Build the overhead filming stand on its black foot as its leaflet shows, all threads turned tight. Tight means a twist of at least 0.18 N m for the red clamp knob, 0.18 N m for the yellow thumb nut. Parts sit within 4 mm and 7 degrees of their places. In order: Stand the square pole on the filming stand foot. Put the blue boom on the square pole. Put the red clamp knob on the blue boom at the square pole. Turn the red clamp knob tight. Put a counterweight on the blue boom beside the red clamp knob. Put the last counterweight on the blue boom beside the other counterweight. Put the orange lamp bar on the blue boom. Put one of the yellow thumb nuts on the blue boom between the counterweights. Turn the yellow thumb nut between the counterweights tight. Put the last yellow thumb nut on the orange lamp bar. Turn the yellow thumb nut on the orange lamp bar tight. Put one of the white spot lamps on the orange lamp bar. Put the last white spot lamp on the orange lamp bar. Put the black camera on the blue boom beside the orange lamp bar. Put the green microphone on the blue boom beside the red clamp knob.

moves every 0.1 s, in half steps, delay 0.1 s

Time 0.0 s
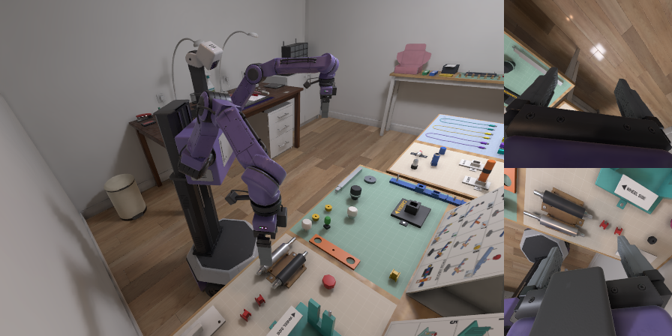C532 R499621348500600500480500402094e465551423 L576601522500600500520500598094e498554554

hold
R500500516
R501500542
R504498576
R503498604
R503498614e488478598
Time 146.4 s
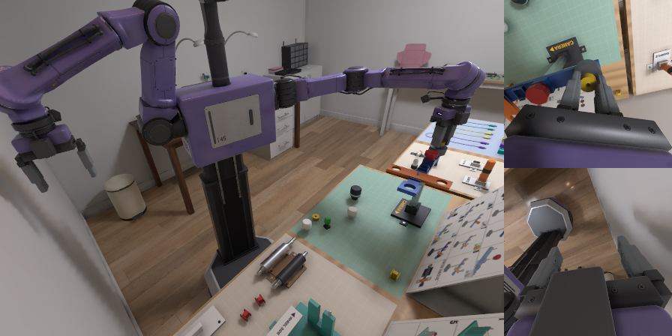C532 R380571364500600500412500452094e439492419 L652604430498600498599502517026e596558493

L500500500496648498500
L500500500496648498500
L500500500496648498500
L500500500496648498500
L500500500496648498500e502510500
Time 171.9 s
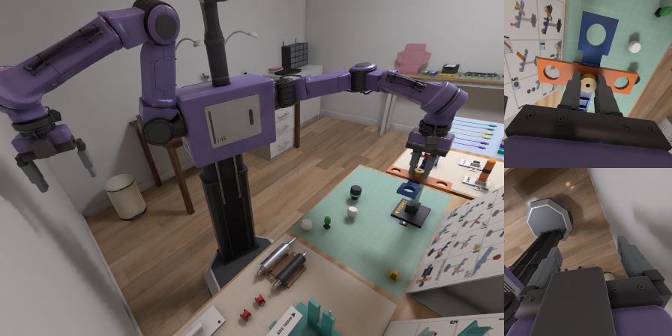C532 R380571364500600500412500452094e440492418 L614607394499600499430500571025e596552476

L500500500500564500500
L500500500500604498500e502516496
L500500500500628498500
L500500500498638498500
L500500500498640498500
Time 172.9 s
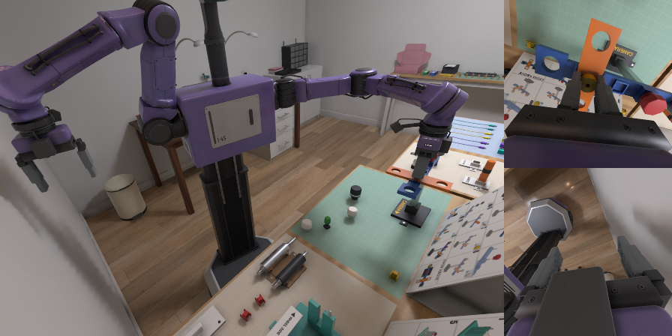C532 R380571364500600500412500452094e439492418 L614607394499600500568501574025e597556476

L500500500498642498500
L500500500498642500500
L500500500498642500500e502518500
L500500500498642500500
L498500500498642500500
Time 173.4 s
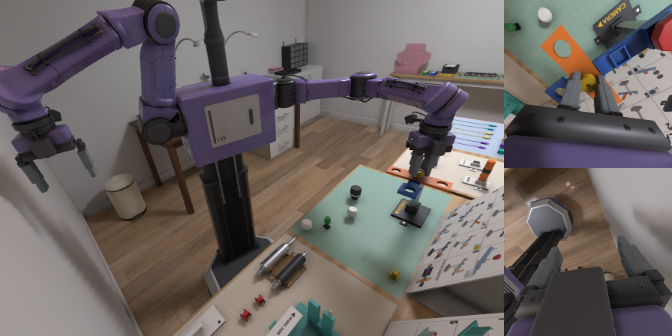C532 R380571364500600500412500452094e439492418 L614607394499600500599501485025e597559476

L498500500498642500500
L498500500498642500500e498518498
L500500500498642500500
L500500500498642498500
L500500498498640498500e498518500
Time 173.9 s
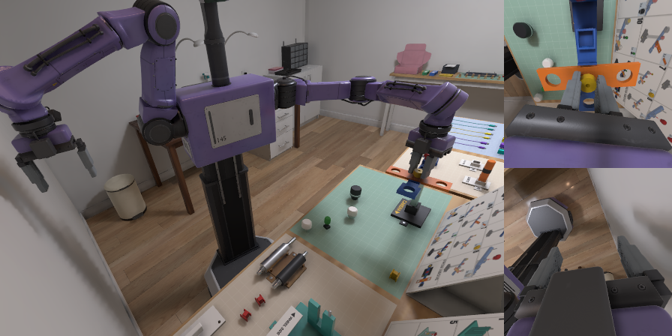C532 R380571364500600500412500452094e439493418 L614607394499600500543500410025e597563475

L500500498498642498500
L500500498498642500500
L500500500498642500500e498522500
L500500500498642500500
L498502500498642500500
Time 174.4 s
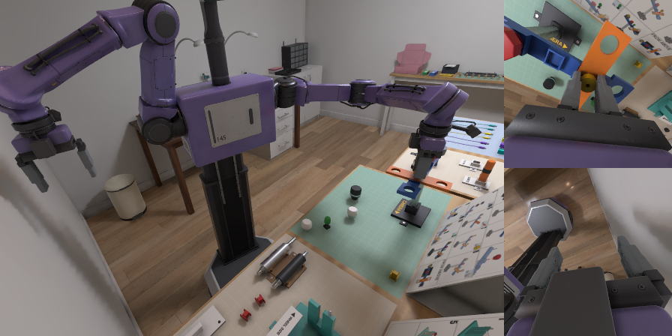C532 R380571364500600500412500452094e439492418 L614607394499600500449500414025e596566475

L500502500498642500500e498520498
L500502500498642500500
L500500500498642500500
L500502500498640500500e496526498
L500502500498618500500
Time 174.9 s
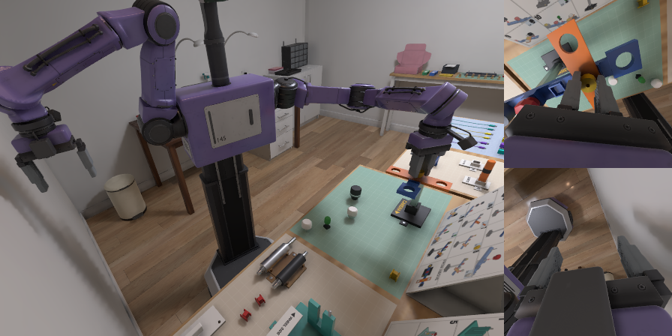C532 R380571364500600500412500452094e439492418 L614607394500600500400500494025e596569474

L500502500498576500500
L500500500500514502514
L500500500500450502500
L502500500500400502500
L502500500500374500500e502486506
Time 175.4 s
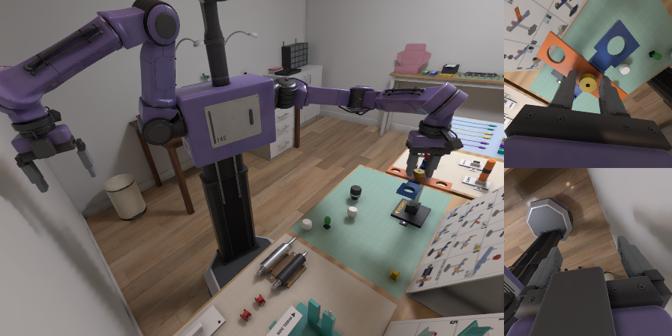C532 R380571364500600500412500452094e439492418 L614607394499600499402499519039e596572474

L500500500502362500500
L498500500502360500500
L500500500502358502500
L500500500500358502500e502486506
L500500500500358500500
